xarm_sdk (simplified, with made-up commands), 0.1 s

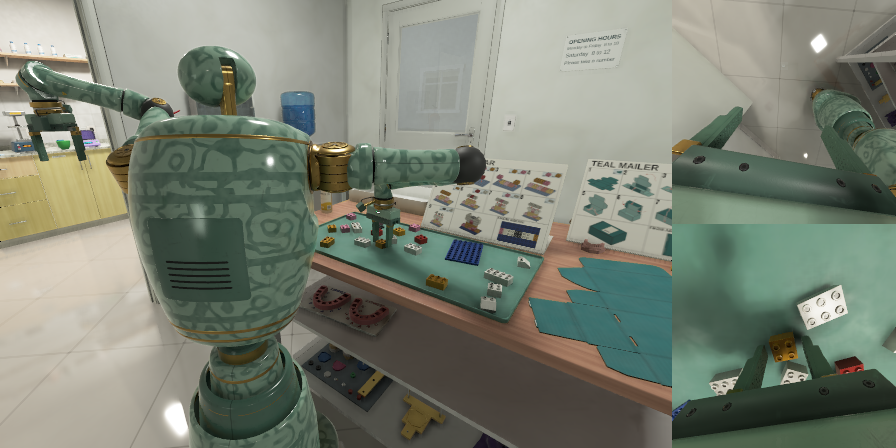R 355 -376 26, -1 0 -100, 74 67 0, 49. L 252 580 335, 0 0 -100, 0 -100 0, 110. Base. Camera -642 -295 453, 94 7 -34, 7 -100 -2
right.set_servo_cartesian([355.0, -375.8, 26.1, -179.8, -0.4, 132.3])
right.set_gripper_position(375)
left.set_servo_cartesian([251.7, 580.0, 334.9, -180.0, 0.1, 0.0])
left.set_gripper_position(850)
base.move(0.0, 0.0, 0.0)

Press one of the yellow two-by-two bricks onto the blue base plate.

right.set_servo_cartesian([355.5, -375.5, 25.7, -179.9, -0.3, 132.3])
left.set_servo_cartesian([251.7, 580.2, 334.8, -180.0, 0.1, 0.0])
base.move(-0.1, 0.1, 0.0)
